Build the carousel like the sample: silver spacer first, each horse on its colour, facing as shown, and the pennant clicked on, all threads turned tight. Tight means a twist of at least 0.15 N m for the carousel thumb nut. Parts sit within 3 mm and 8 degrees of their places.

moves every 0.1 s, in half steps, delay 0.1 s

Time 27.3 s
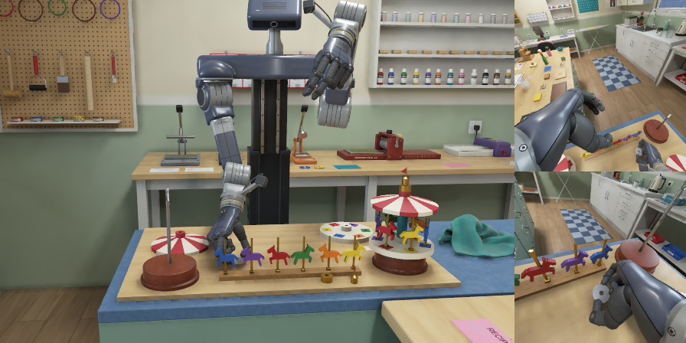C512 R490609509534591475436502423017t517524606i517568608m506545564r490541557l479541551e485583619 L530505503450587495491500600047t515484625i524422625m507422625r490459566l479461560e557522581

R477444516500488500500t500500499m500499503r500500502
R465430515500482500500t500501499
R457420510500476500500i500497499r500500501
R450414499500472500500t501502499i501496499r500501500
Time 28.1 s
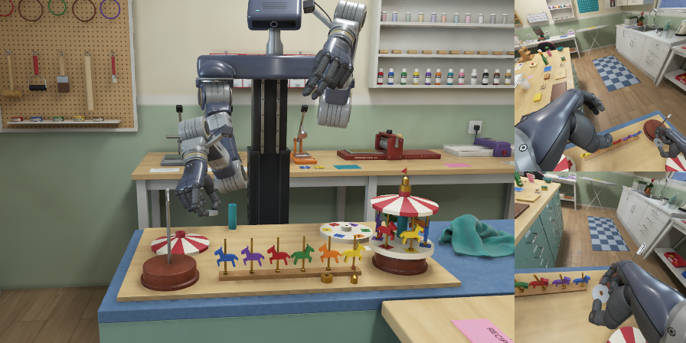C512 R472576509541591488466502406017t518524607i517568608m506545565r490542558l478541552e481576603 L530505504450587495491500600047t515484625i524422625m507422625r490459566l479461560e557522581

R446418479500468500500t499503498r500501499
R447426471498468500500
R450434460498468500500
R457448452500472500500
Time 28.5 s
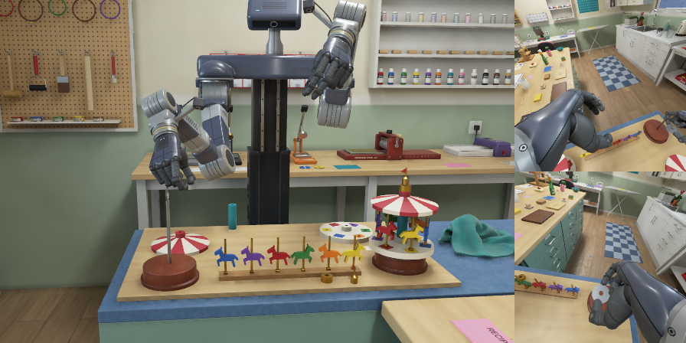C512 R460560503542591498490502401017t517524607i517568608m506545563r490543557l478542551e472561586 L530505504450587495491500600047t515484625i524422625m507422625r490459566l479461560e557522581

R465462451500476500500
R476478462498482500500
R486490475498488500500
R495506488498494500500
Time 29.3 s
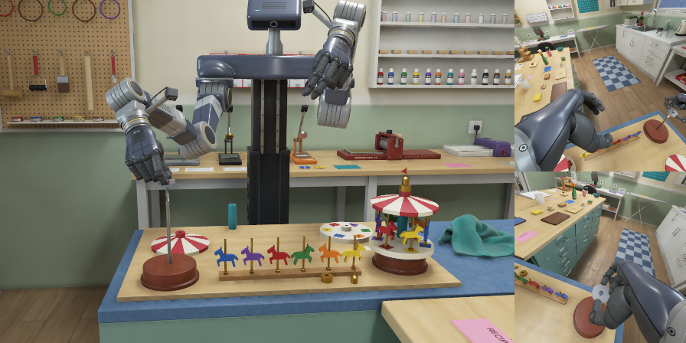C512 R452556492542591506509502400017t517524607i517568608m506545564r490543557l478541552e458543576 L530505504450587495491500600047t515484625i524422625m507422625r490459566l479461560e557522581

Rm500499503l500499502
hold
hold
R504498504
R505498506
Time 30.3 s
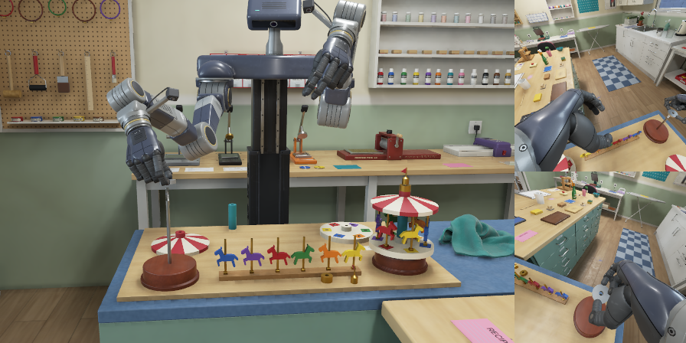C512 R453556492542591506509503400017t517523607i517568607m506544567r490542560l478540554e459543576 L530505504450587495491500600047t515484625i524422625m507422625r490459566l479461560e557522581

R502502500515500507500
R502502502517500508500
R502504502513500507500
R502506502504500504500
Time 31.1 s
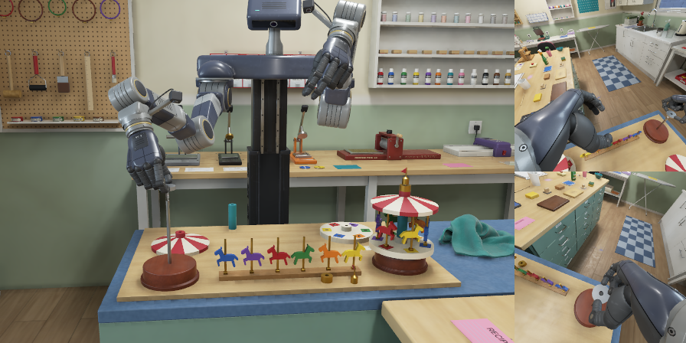C512 R453559492536592517509515401017t517523607i517568607m506544567r490542560l478540554e457539574 L530505504450587495491500600047t515484625i524422625m507422625r490459566l479461560e557522581

R502506504
hold
hold
hold
R502520504
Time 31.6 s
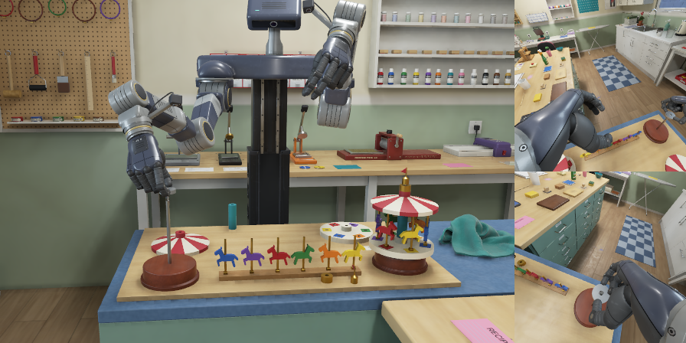C512 R452561492536592517509515401017t517524607i518568607m506544568r490541561l479540555e457540575 L530505504450587495491500600047t515484625i524422625m507422625r490459566l479461560e557522581

R502544504
R502558502
R502564502
R502566504
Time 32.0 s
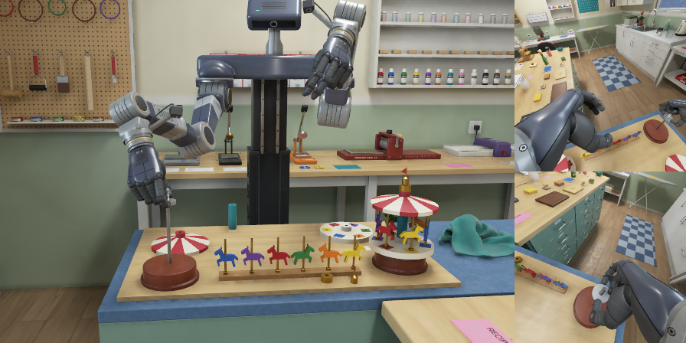C512 R452569491536592517509515401017t517524607i518568608m506544568r490541561l479540555e458544576 L530505504450587495491500600047t515484625i524422625m507422625r490459566l479461560e557522581

R502564504
R500564502
R500566502
R500564504
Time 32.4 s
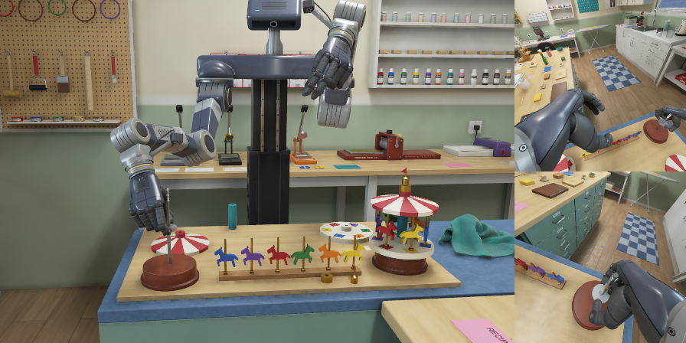C512 R452584491536592517509515402017t518524607i518568608m506544568r490541561l479540555e458549579 L530505504450587495491500600047t515484625i524422625m507422625r490459566l479461560e557522581

R502562504
R502550502
R502536502
R500524504
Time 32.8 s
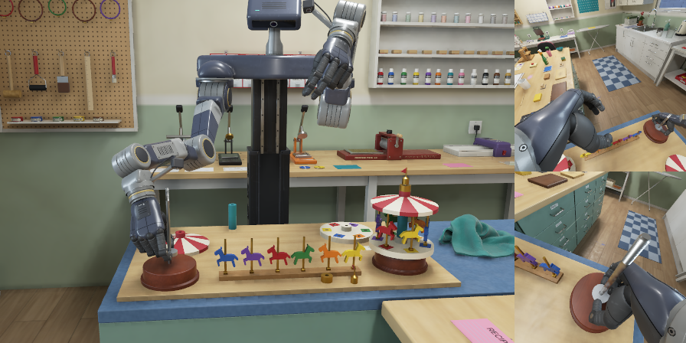C512 R452598491536592517509515402017t518524607i518568607m506544568r490541561l479540555e457553581 L530505504450587495491500600047t515484625i524422625m507422625r490459566l479461560e557522581

R502516504
R502508504
hold
hold
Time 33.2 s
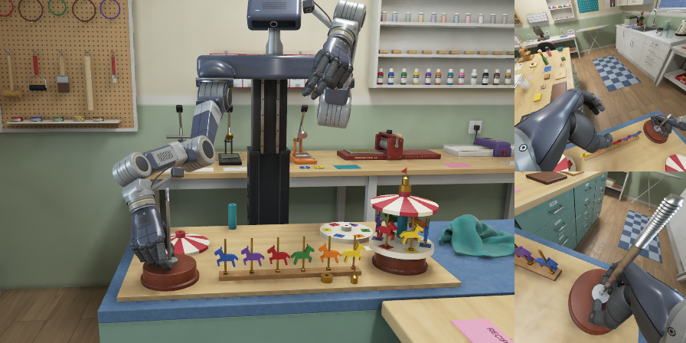C512 R452602491536592517509515401017t518524607i518568607m506544568r490541561l479540555e457554581 L530505504450587495491500600047t515484625i524422625m507422625r490459566l479461560e557522581

Rt500501500i500498500
Rt500499500i500499500
Rt500498500i500502500
Rt500497500i500503500
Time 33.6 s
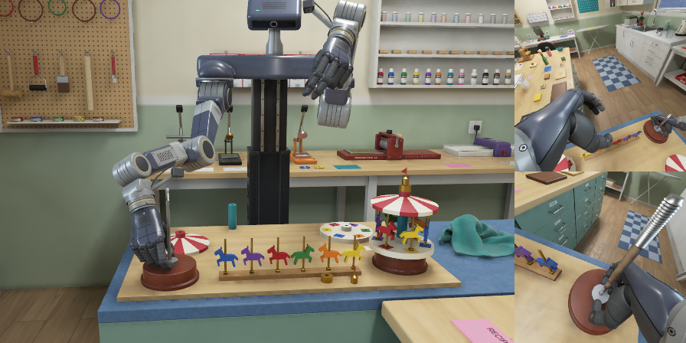C512 R452602491536592517509514401017t518523607i518568608m506544568r490541561l479540555e457554581 L530505504450587495491500600047t515484625i524422625m507422625r490459566l479461560e557522581

Rt499496500i499505500
Rt499495500i499508500m500500502r500500501l500500501
Ri498508500m500500504r500500502l500500502
Ri498507501m500500504l500499503
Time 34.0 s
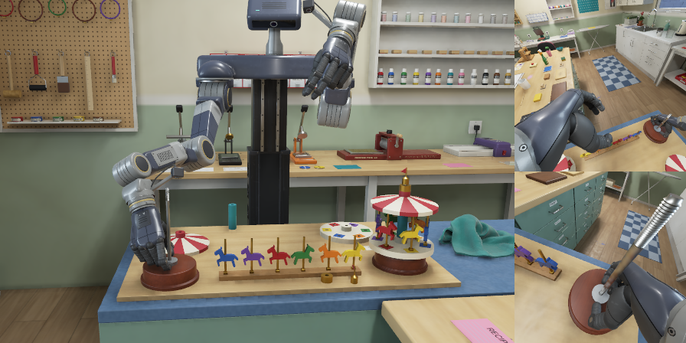C512 R452602491536592517509514401025t517518607i517574607m506544569r490541561l479540556e457554581 L530505504450587495491500600047t515484625i524422625m507422625r490459566l479461560e557522581

Ri498505501m500500503r500500502
Ri499504501m500500502r499500502l500500502
Rl500500502
Rm500500501r500500502
R502494502i499502501
R502482502r500499501
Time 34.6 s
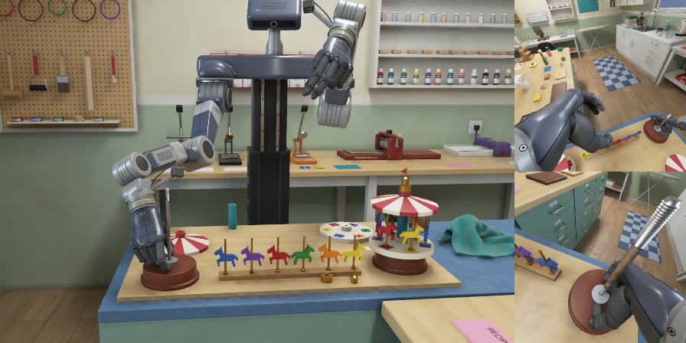C512 R452602491536592516509514401029t517517607i516578607m506544574r490541565l478539559e457554581 L530505504450587495491500600047t515484625i524422625m507422625r490459566l479461560e557522581

R502468504i499500501r500499501
R502458504i500497500
R502454504
R502454504
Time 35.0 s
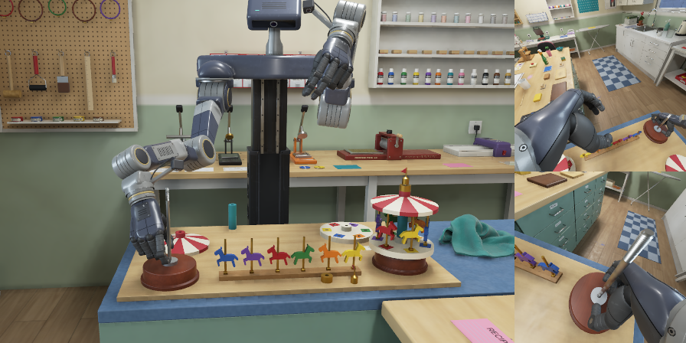C512 R452596491536592517509515401029t517517607i516579608m506543574r490540566l478539560e457553581 L530505503450587495491500600047t515484625i524422625m507422625r490459566l479461560e557522581

R502466504e505482489
Re503486492
R502496504
hold
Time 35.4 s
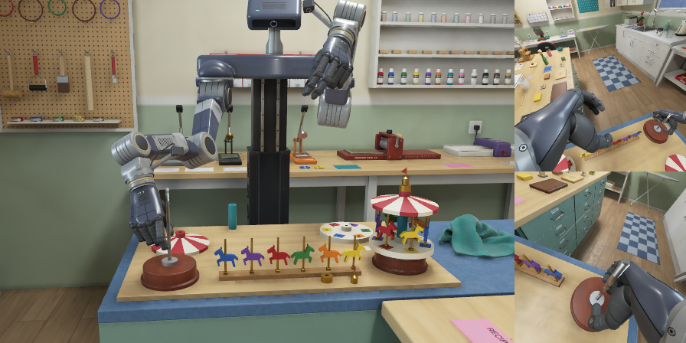C512 R452590491536592517509514401028t517517607i516577608m506543574r490540566l478539560e458551579 L530505504450587495491500600047t515484625i524422625m507422625r490459566l479461560e557522581

hold
Rt500500501i500501502
Rt501496508i499506510
Rt501487515i498517516
Rt499477514i499522512
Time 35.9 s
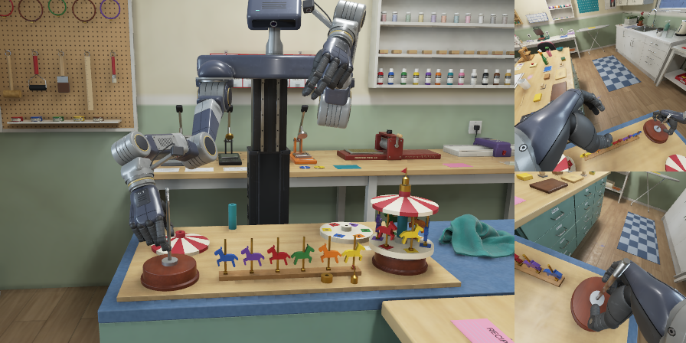C512 R452590492536592517509515401033t517514612i515582616m506543574r490540566l478539560e458551579 L530505504450587495491500600047t515484625i524422625m507422625r490459566l479461560e557522581

Rt500477507i501516505
Rt500485501i501510500
Rt498493499
hold
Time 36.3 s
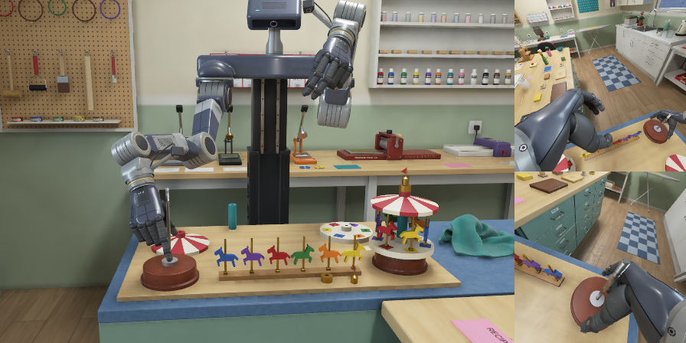C512 R452590492536592517509515401070t517489623i515605624m506543574r490540566l478539560e458551579 L530505504450587495491500600047t515484625i524422625m507422625r490459566l479461560e557522581

hold
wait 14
R500476500500498500500t500512502i500493501
R500450496t500518502i500488501
R497426494500498500500t500516501i500489500
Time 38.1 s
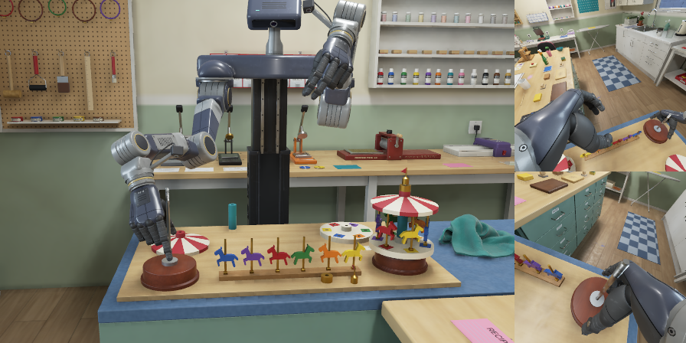C512 R452588491536592517509515402067t515490623i515602625m506543574r490540566l478539560e458550579 L530505504450587495491500600047t515484625i524422625m507422625r490459566l479461560e557522581

R497412492500496500500t500511500i500493499
R497402490498494500500t500512500i500491500
R499402492498494500500t500507500i500488500
R504414498500496498500t500505500i500489500
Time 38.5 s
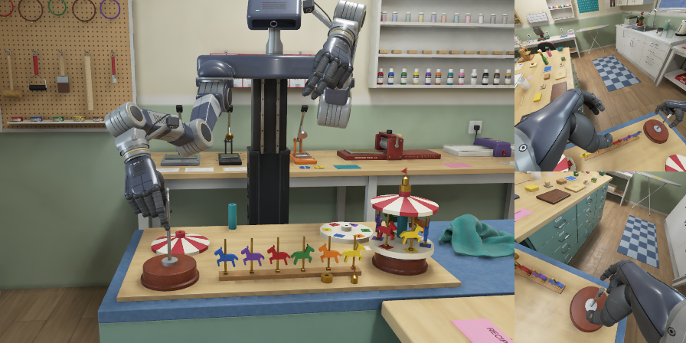C512 R451570489536592518512514402041t515510625i515588626m506543574r490540566l478539560e455539575 L530505504450587495491500600047t515484625i524422625m507422625r490459566l479461560e557522581

R510432503500496498500t500503500i500496500
R521456510498494500500i500497500
R534476519498492500500t500503500
R549496532498490498500t500501500i500496500
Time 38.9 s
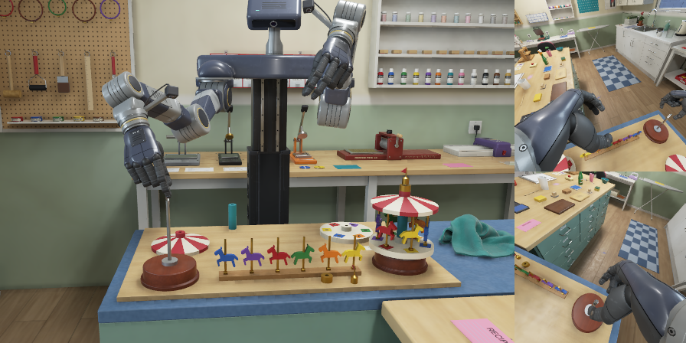C512 R453555488535592518516513402030t515515625i515578626m506543574r490540566l478539560e455531572 L530505504450587495491500600047t515484625i524422625m507422625r490459566l479461560e557522581

R564512542500488496500t501506499i501492499m500500498r500500498l501500498
R575520551500488498500t500501500i500500499m500500501r499500500l501500500
R581524555498486498500i500503500m500500501r500500501
R586528556498484496500r500500501l500500501
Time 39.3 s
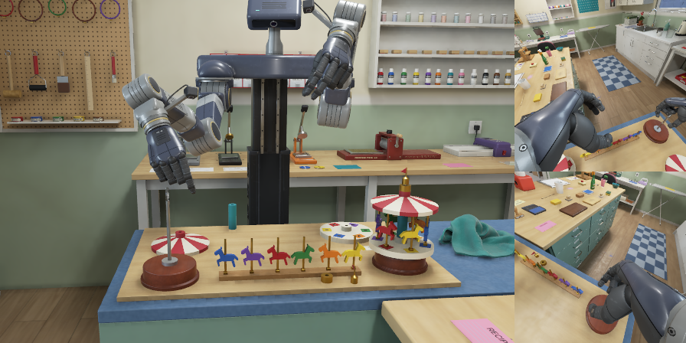C512 R466557497535591520524512404023t515519624i516572625m506543573r490540565l479539559e464542575 L530505504450587495491500600047t515484625i524422625m507422625r490459566l479461560e557522581

R586528558498484496500
R584526557498486498500
R584526557500486498500e549544536
R584528557500486496500
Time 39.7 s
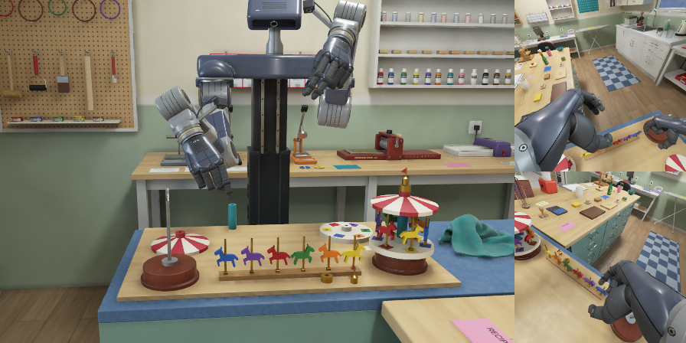C512 R484563509534591521535509407027t515518625i515576625m506543574r490540566l479539560e475556583 L530505504450587495491500600047t515484625i524422625m507422625r490459566l479461560e557522581

R584528557498486496500
R583526555498484498500
R583526555498484498500
R584528557498486496500
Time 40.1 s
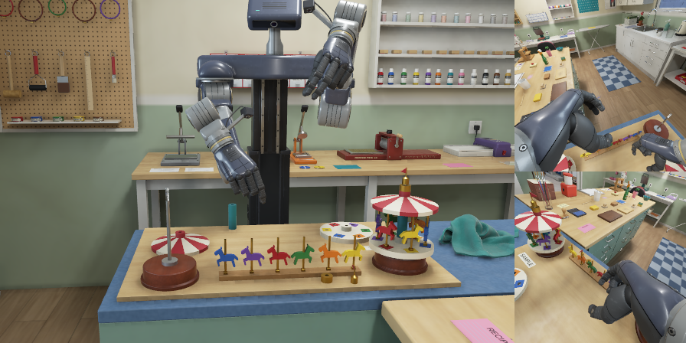C512 R503569521533591524545507411027t515518625i515576625m506543574r490540566l479539560e485565592 L530505504450587495491500600047t515484625i524422625m507422625r490459566l479461560e557522581

R584528557498486496500
R584526557500486498500
R581526555498486498500
R582528557498484496500
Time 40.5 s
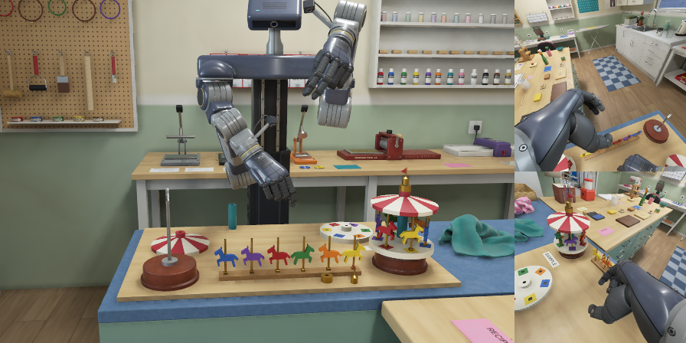C512 R521576533532591526555505416027t515518625i515576625m506543574r490540566l479539560e490573603 L530505504450587495491500600047t515484625i524422625m507422625r490459566l479461560e557522581

R584528557498486496500
R583526555498486496500
R581526555498486496500e515512537
R582528557498486498500
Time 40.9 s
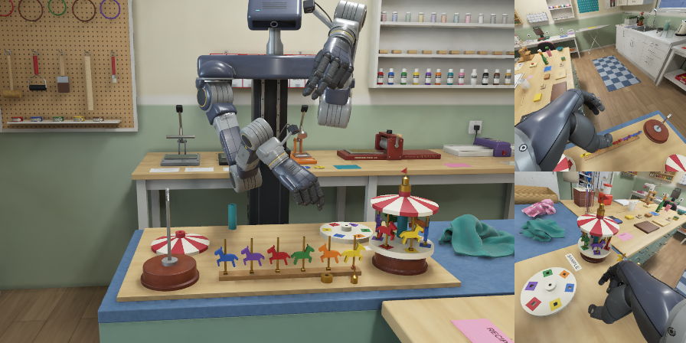C512 R540582545531591528564502423027t515518625i515576625m506543574r490540566l479539560e492578612 L530505504450587495491500600047t515484625i524422625m507422625r490459566l479461560e557522581

R582528557498486498500
R577528555498486496500
R571528552498486496500
R554530543498488498500
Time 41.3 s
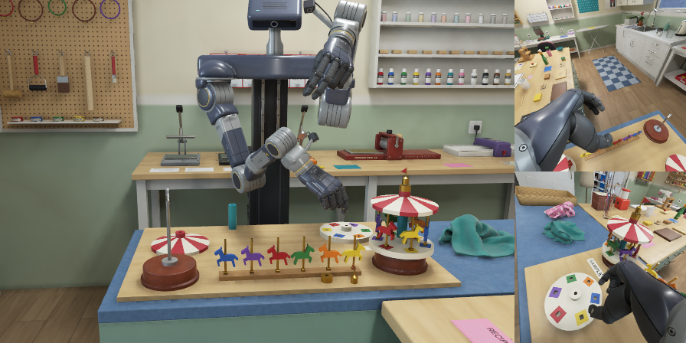C512 R558588557530591530572499430027t515518625i515576625m506543574r490540566l479539560e495580620 L530505504450587495491500600047t515484625i524422625m507422625r490459566l479461560e557522581

R537530533498490498500
R520530520
R507528511500498498500
R501518506
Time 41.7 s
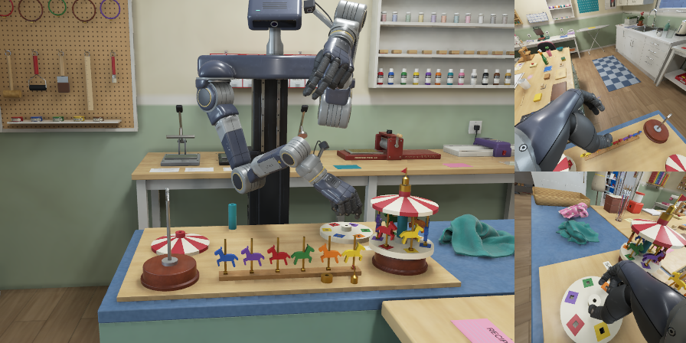C512 R567595564528591531577498436027t515518625i515576625m506543574r490540566l479539560e494582624 L530505504450587495491500600047t515484625i524422625m507422625r490459566l479461560e557522581

hold
hold
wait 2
R498498500
R496498500
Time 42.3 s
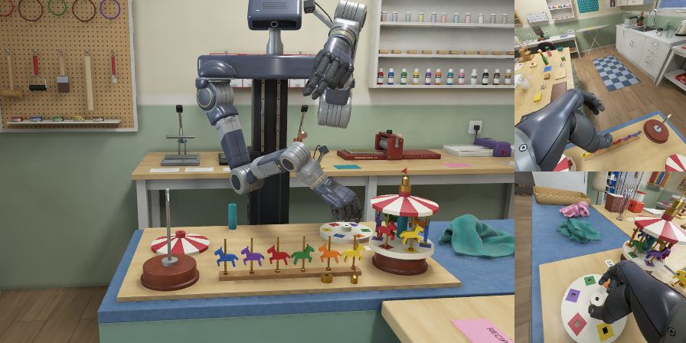C512 R567598564529591531577497436027t515518625i515576625m506543574r490540566l479539560e493582624 L530505504450587495491500600047t515484625i524422625m507422625r490459566l479461560e557522581

R496500500
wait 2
R498498502
R498500502
R498510502
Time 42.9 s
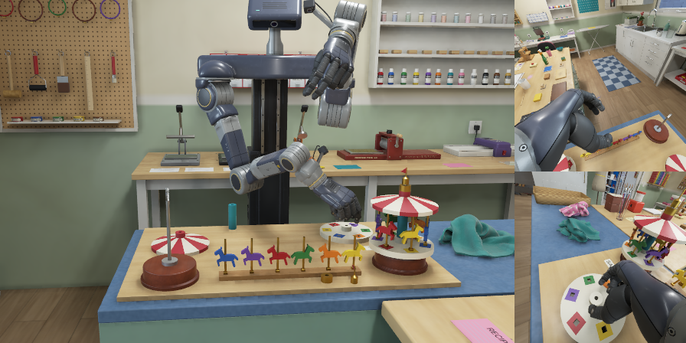C512 R566598564529591531577497436027t515518625i515576625m506543574r490540566l479539560e493582624 L530505504450587495491500600047t515484625i524422625m507422625r490459566l479461560e557522581

R498522502
R498524502
R498518500
R498510500498498500500
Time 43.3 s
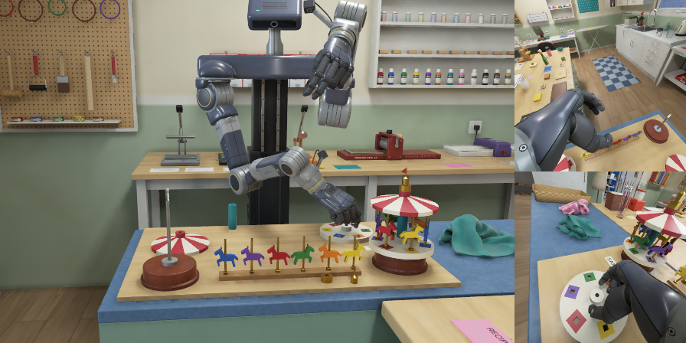C512 R566602564529591531577498436027t515518625i515576625m506543574r490540566l479539560e492583625 L530505504450587495491500600047t515484625i524422625m507422625r490459566l479461560e557522581

hold
R498500504500500500500
hold
R500498502t500505500i500497500
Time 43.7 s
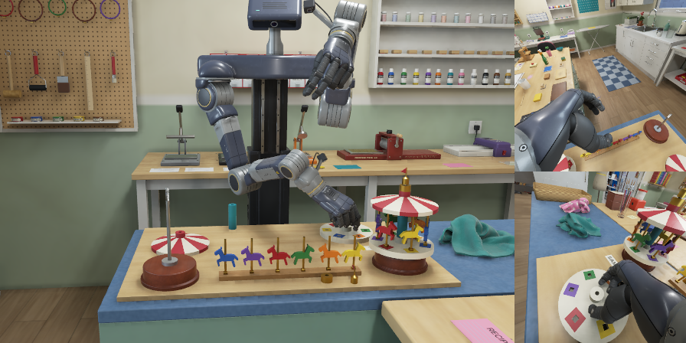C512 R566603564528591531577497437027t515518625i515576625m506543574r490540566l479539560e492583625 L530505504450587495491500600047t515484625i524422625m507422625r490459566l479461560e557522581

Rt500506500i500495500
Rt500506500i500495500
Rt500505500i500495500
Rt500505500i500495500
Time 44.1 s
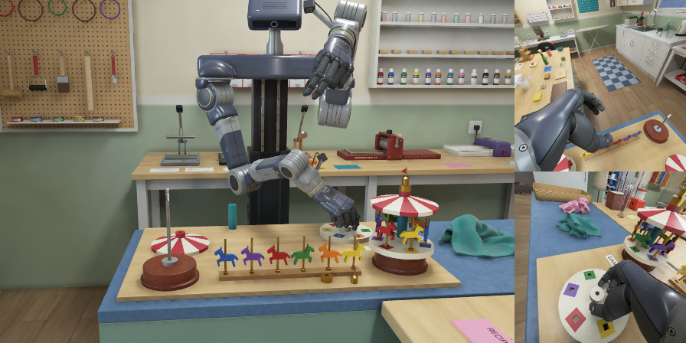C512 R566603564528591531577497437019t515523625i515572625m506543574r490540566l479539560e492583625 L530505504450587495491500600047t515484625i524422625m507422625r490459566l479461560e557522581

Rt500505500i500495500
Rt500505500i500495500
Rt500501500i500499500
Rt501507498i501492498m500500499r500500499l500500499
Rt501515495i502485495m500500497r500500497l500500497
R498498502t502521493i503480493l501500497
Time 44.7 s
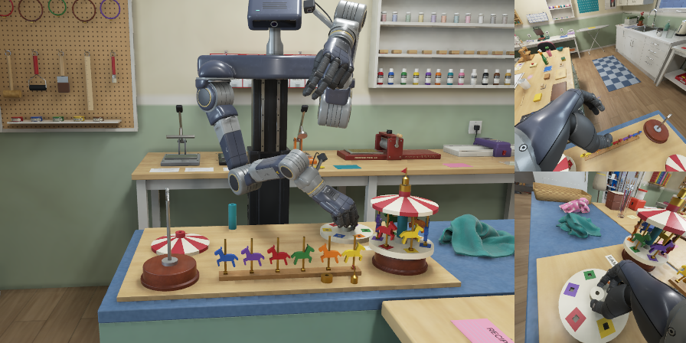C512 R566603564528591531577497437012t515528625i516567625m506543574r490540566l479539559e492583625 L530505504450587495491500600047t515484625i524422625m507422625r490459566l479461560e557522581

R498490502m500500497r500500497
R498480502m500500497r500500497l501501497
R498472500m500500497
R494464497m500500497r500500497l500500498
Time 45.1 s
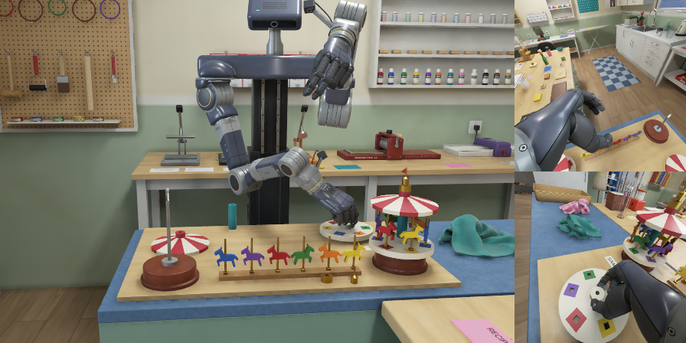C512 R566601564528591531577498437010t515529624i516566625m506544570r490540562l479540555e492583625 L530505504450587495491500600047t515484625i524422625m507422625r490459566l479461560e557522581

R481460490500502500500m500500497r500501497l500500498
R466458481500504500500
R451448470500504500500m500500497r500501498l500501498
R440438463500504500500
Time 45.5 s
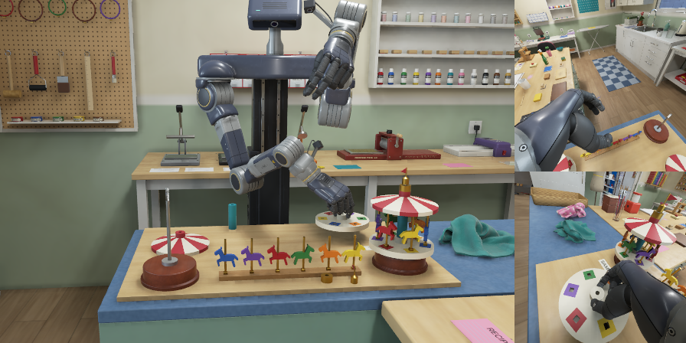C512 R561592561529591531576498435010t515529624i516566625m506544566r490541558l479540553e493582622 L530505504450587495491500600047t515484625i524422625m507422625r490459566l479461560e557522581

R434432458500506500500m500501497r500501498e512478461
R432428458500506500500
R432428458500506500500r499501499l500501499
R432430458500506500500
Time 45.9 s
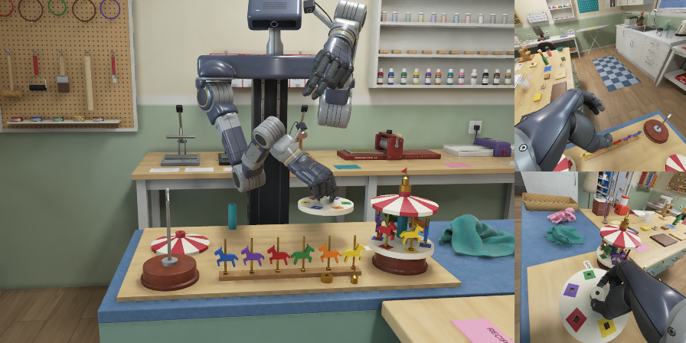C512 R546577551531591529573497432011t515529624i516566625m507545563r490542557l478541552e495578614 L530505504450587495491500600047t515484625i524422625m507422625r490459566l479461560e557522581

R430432458500506500500
R428434456500508500500
R426442455500512500500
R421452453500518500500
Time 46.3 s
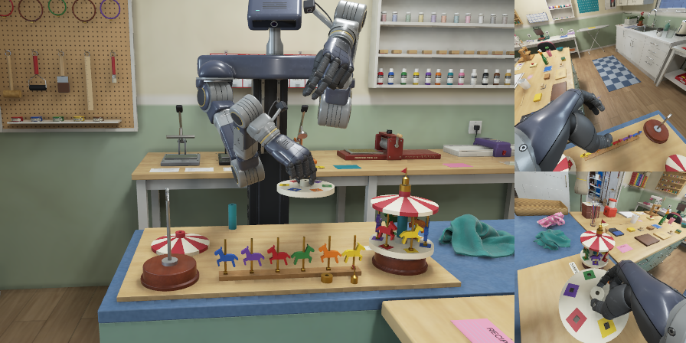C512 R531563541533591527569497427011t515529624i516566625m507545563r490542556l478542551e494570602 L530505504450587495491500600047t515484625i524422625m507422625r490459566l479461560e557522581

R415462452500522502500
R413466450500524502500
R413468450500524500500
R413468450500526500500e475470464
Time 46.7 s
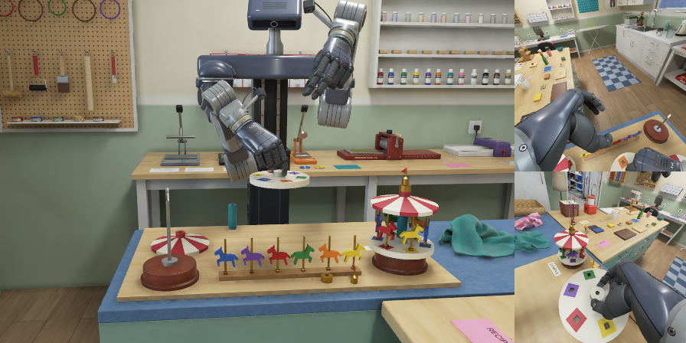C512 R512555529536591522556498417011t515529624i516566625m507545563r490542556l478542551e489564593 L530505504450587495491500600047t515484625i524422625m507422625r490459566l479461560e557522581

R413470450500526500500e473468464
R415470452498526500500e467468465
R413470450498526500500e463466467
R413470450500524500500
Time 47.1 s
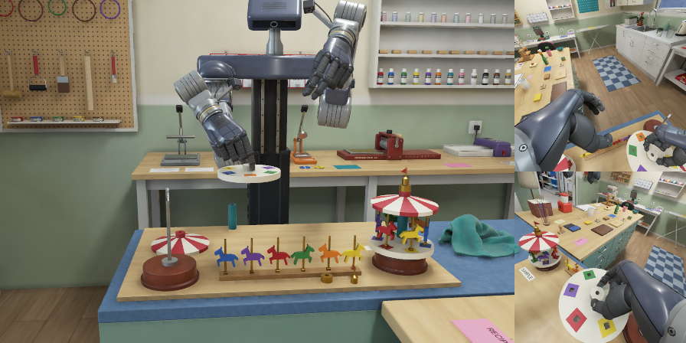C512 R493548517540591514538497408011t515529624i516566625m507545563r490542556l478542551e482557585 L530505504450587495491500600047t515484625i524422625m507422625r490459566l479461560e557522581

R413476450500522500500
R413482450498520502500
R411488450498518502500
R411494450498516500500
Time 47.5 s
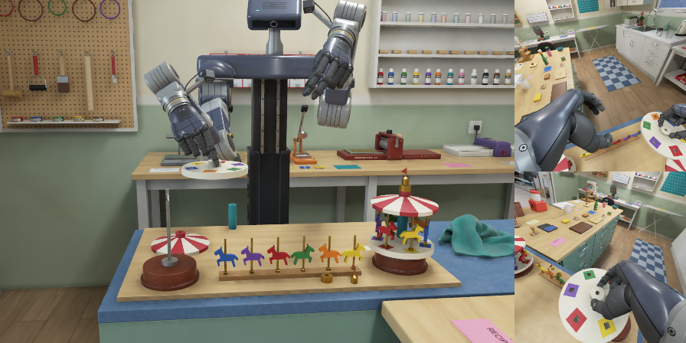C512 R473544505542591508523498403011t515529624i516566625m507545563r490542556l478542551e473549578 L530505504450587495491500600047t515484625i524422625m507422625r490459566l479461560e557522581

R417496453498514500500t504520494i502481494r500501499
R426496457500514500500
R441498467500512500500
R460502478498508500500
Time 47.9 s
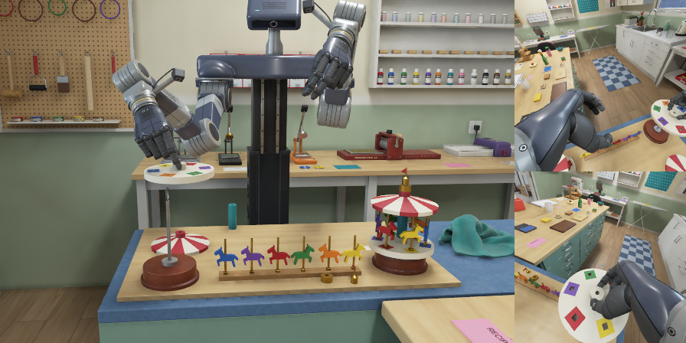C512 R455544494543590504513498401011t516529624i515566625m507545563r490543556l478542551e461541575 L530505504450587495491500600047t515484625i524422625m507422625r490459566l479461560e557522581

R479512488
R494520497498502502500
R500516502t501519494
hold
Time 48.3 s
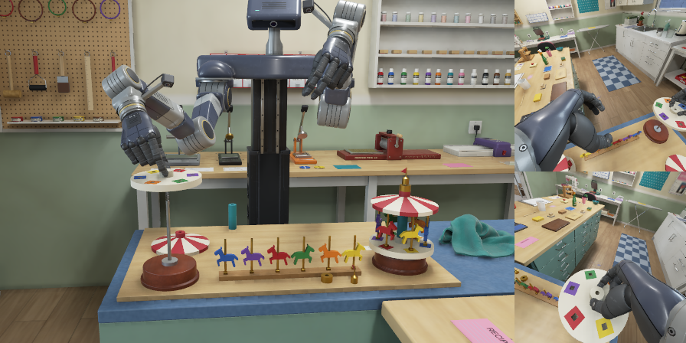C512 R450548491542591502510498401011t517529624i515566625m507545563r490543556l478542551e458539574 L530505504450587495491500600047t515484625i524422625m507422625r490459566l479461560e557522581

hold
hold
hold
R504496504
R507496505
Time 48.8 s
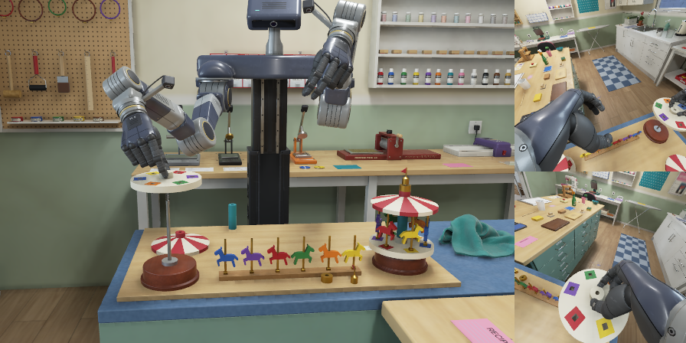C512 R450548491542591502510497401011t516529624i515566625m507545563r490543556l478542551e458540575 L530505504450587495491500600047t515484625i524422625m507422625r490459566l479461560e557522581

hold
hold
hold
hold
R500502504
